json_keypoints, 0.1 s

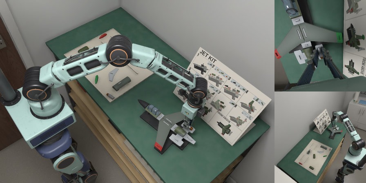R 524 -406 88, 0 0 -100, 99 15 0, 17. Base. Camera -74 -754 1203, 38 47 -80, 78 -62 0
{"arm": {"points": [523.8, -405.7, 208.0, 505.1, -408.7, 88.0, 541.9, -403.2, 88.0]}, "base": [0.0, 0.0, 0.000]}

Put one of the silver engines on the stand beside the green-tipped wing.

{"arm": {"points": [523.6, -405.6, 205.5, 506.7, -408.4, 85.6, 540.3, -403.4, 85.5]}}
